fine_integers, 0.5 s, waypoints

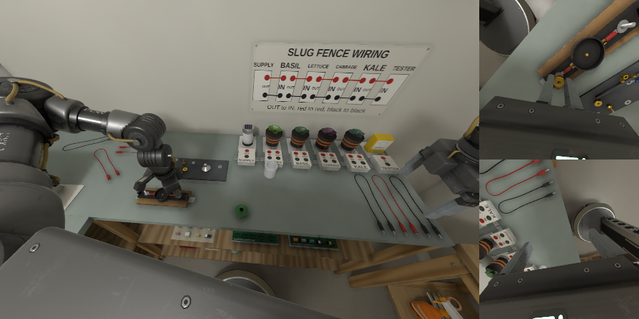R 428 -355 271, 0 0 -100, -100 -7 0, 110. L 376 336 63, 0 1 -100, 69 72 0, 21. Base. Camera 126 19 614, 64 16 -75, 24 -97 0
42845,-35470,27062,-22945,21415,49,11000,37555,33583,6279,-11761,-29108,-83,2077,0,0,0

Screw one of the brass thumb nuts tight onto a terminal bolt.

42814,-35464,27076,-22945,21416,48,11000,37496,33621,5001,-11767,-29123,-85,32,0,0,-2
